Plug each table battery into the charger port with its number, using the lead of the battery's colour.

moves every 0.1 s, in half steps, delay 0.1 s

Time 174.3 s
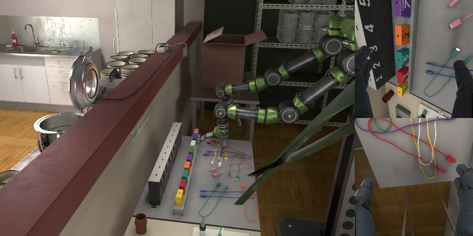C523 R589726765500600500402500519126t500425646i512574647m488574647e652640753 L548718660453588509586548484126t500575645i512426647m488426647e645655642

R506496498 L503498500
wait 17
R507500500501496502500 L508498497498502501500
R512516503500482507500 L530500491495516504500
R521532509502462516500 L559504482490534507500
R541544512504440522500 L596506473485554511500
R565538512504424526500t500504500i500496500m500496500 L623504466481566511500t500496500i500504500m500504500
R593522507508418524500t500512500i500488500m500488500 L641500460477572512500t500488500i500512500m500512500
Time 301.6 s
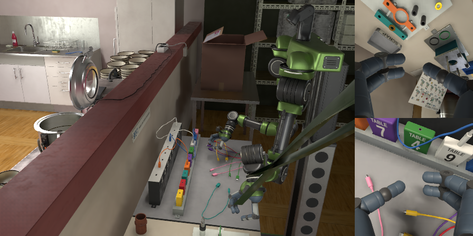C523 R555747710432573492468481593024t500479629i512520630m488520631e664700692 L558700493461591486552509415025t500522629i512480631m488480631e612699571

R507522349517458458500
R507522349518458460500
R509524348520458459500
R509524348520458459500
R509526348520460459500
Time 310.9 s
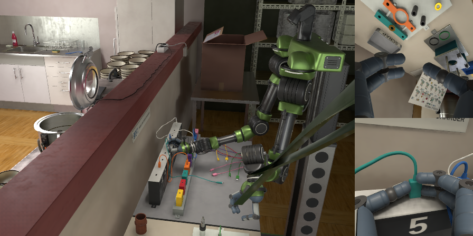C523 R484730695407494536536486592008t500488626i512512629m488515632e622699699 L559700493461591486552509415025t500522629i512480631m488480631e612699571

R502504503
R502502503
hold
hold
hold
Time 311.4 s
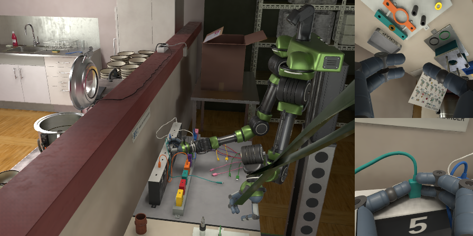C523 R484730696407495536536486592008t500488626i512511629m488515632e623700699 L558700493461591486552509415025t500522629i512480631m488480631e612699571

R501500502t500513492m500484491
R503498500499500498500t500508495i500493496m500489493
R512496496497500492500t500499500i500502500m500498497
R525492490494498485500t500492503i500508502m500505499
R535488487492498481500t500491503i500510502m500505499
R541486485490500480500t500491503i500510502m500504499
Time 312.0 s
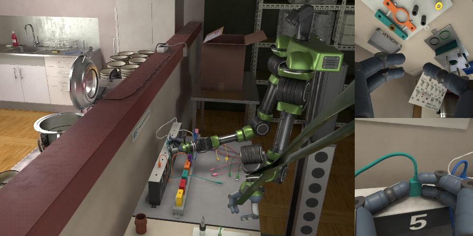C523 R487730694406503535534486593019t500482629i512517630m488519631e628701699 L558700493461591486552509415025t500522629i512480631m488480631e612699571

R539484489492500481500t500496501i500504500
R537484490492502481500t500499500m500501500
R536486492492500479500i500499500
R545486487490500473500
R557482484487500465500
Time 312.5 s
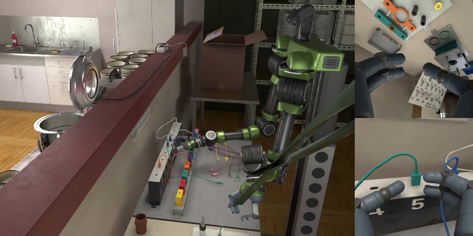C523 R493727691407516534532486594026t500478629i512521631m488521631e635702700 L558700493461591486552509415025t500522629i512480631m488480631e612699571

R568480481485502462500
R570478481485504459500
R555484488488504469500
R533490494493502480500
hold
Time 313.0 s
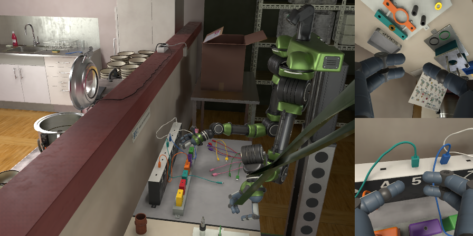C523 R506724687415542532530487595026t500478629i512521631m488521631e644702701 L558700493461591486552509415025t500522629i512480631m488480631e612699571

hold
hold
hold
R531492488494498492500
R561488471488496479500
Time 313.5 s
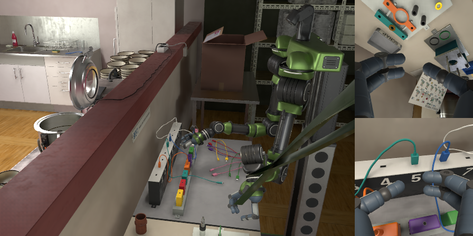C523 R507724687416544532529487595026t500478629i512521631m488521631e644702701 L558700493461591486552509415025t500522629i512480631m488480631e612699571

R595490451482492464500
R619502439481492452500
R628526435479492444500
R625552435480494441500
R615578437481494440500
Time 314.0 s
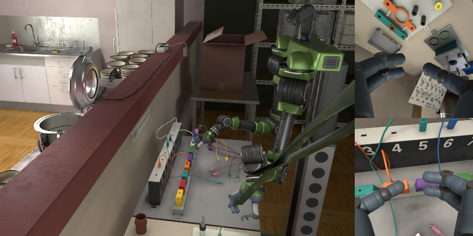C523 R526725676430568522522492597026t500478629i512521631m488521631e651702702 L558700493461591486552509415025t500522629i512480631m488480631e612699571

R606594439481494440500
R599606439483496438500
R594612439483496436500
R592614439483496436500
R587614443484496437500
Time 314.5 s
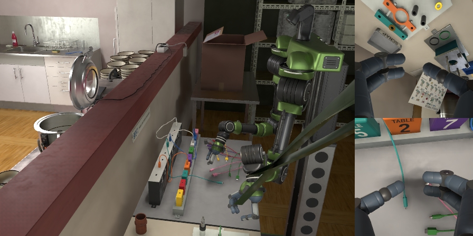C523 R550749661470595509516496599026t500478629i512521631m488521631e651702703 L558700493461591486552509415025t500522629i512480631m488480631e612699571

R572606453489498444500
R554590466491500453500
R530560481495500469500
hold
hold
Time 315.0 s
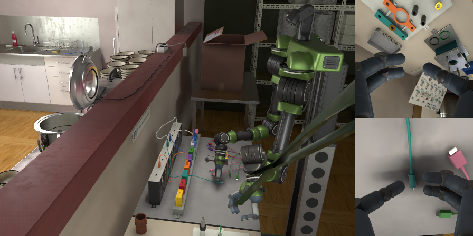C523 R561766654499600503514497599026t500478629i512521631m488521631e644702701 L558700493461591486552509415025t500522629i512480631m488480631e612699571

hold
hold
R504510502500494500500t500503500i500497500m500497500
R506522501499486498500t500504498i500497499m500497499
R506530501t500503500i500497500m500497500
R503530500t500505498i500496499m500496499
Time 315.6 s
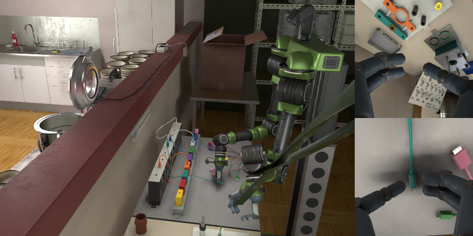C523 R561767654500600503511497599022t500480629i512519631m488519631e644702700 L558700493461591486552509415025t500522629i512480631m488480631e612699571

R501530502t500499501i500499500m500500501
R501530502t500499501m500500501
R501522502m500501500
hold
Rt500502502i500496501m500495500
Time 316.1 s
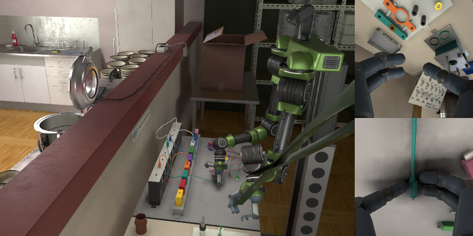C523 R561773654500600502508498600017t500483628i512517630m488518631e642702700 L558700493461591486552509415025t500522629i512480631m488480631e612699571

Rt500503502i500495500m500495500
Ri500495500m500495500
Rt500503502i500495500m500495500
Rt500503502i500495500m500495500
Rt500498502i500495500m500499500
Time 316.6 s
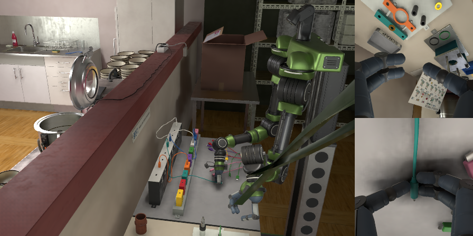C523 R561773653500600502508498600008t500487628i512512631m488512631e642702700 L558700493461591486552509415025t500522629i512480631m488480631e612699571

Rt500504499i500496498m500496498
Rt500509495i500492495m500491495
Rt500514491i500489493m500488493
Rt500513492
hold
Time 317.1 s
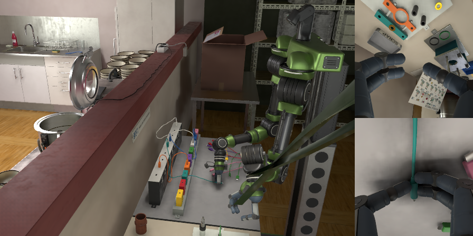C523 R561773654500600502508498600004t500489627i512509630m488510630e642702700 L558700493461591486552509415025t500522629i512480631m488480631e612699571

hold
R501476502496498508500
R493444500493498517500
R472406498486494539500
R452384495482492560500
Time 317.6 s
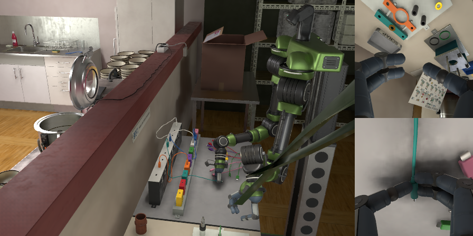C523 R559767654492600499507502600003t500490626i512509630m488511631e646703701 L558700493461591486552509415025t500522629i512480631m488480631e612699571

R437376494480492571500
R427374491480492576500
R420376491484494573500
R418376492485496572500
R418378492484496570500
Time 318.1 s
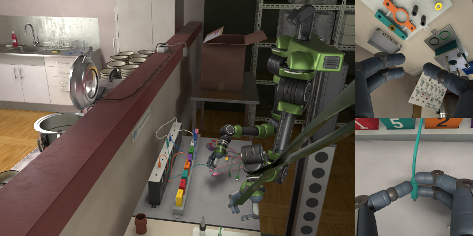C523 R543741651445583485497515599003t500490626i512509630m488511631e655702704 L558700493461591486552509415025t500522629i512480631m488480631e612699571

R421376493484498570500
R424376493487498571500
R427374494489500570500
R429372494489502570500
R429372494489504570500
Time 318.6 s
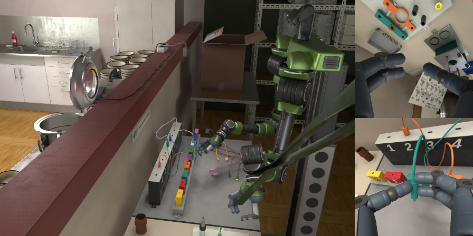C523 R528718650416550479487520597003t500490626i512509630m488511631e655702704 L558700493461591486552509415025t500522629i512480631m488480631e612699571

R430374491491506573500
R429392490495508575500
R437458484502510568500
R448536483510510555500
R471604484516510536500
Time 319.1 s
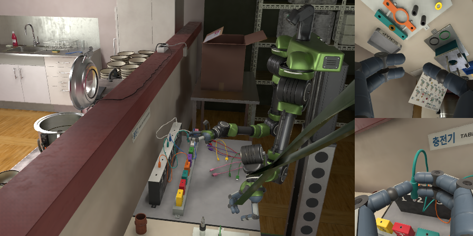C523 R511699646402500482483515597003t500490626i512509630m488511631e645702701 L558700493461591486552509415025t500522629i512480631m488480631e612699571

R489634488518508522500
R505648489519508513500
R513646491519506509500
R513632493517508507500
R510608497517510507500
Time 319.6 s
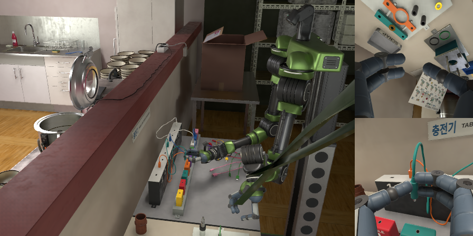C523 R510725644401491487486502599003t500490626i512509630m488511631e640702699 L558700493461591486552509415025t500522629i512480631m488480631e612699571

R506570498
hold
hold
hold
hold
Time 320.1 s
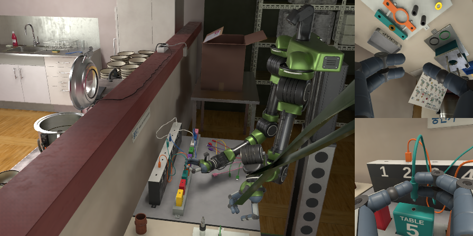C523 R511736644401490490490495599003t500490626i512509630m488511631e636702697 L558700493461591486552509415025t500522629i512480631m488480631e612699571

hold
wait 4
R506510498500500503500
R508520497499500506500
R505524496
R502518499
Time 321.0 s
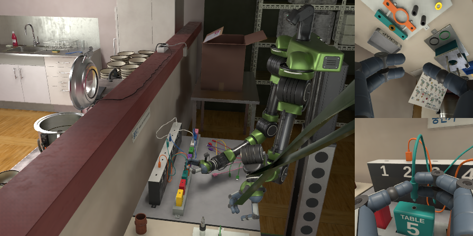C523 R512738643401488490490495599003t500490626i512509630m488511631e634702696 L558700493461591486552509415025t500522629i512480631m488480631e612699571

R498514501
R497512502
R498512501
R500510500
R503508500
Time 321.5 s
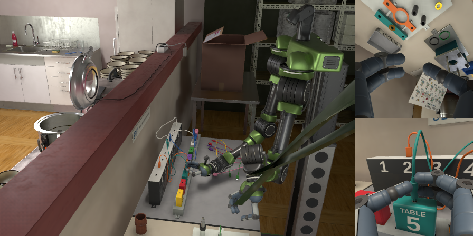C523 R511741643401487490491495599003t500490626i512509630m488511631e631701695 L558700493461591486552509415025t500522629i512480631m488480631e612699571

hold
hold
hold
R501510502500500500500
R501514502
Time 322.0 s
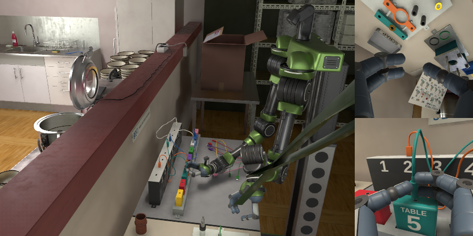C523 R511742643401487490491495599003t500490626i512509630m488511631e631701695 L558700493461591486552509415025t500522629i512480631m488480631e612699571

R503520500
R504526502
R501526502500500497500
R502526503499500496500
R502524503
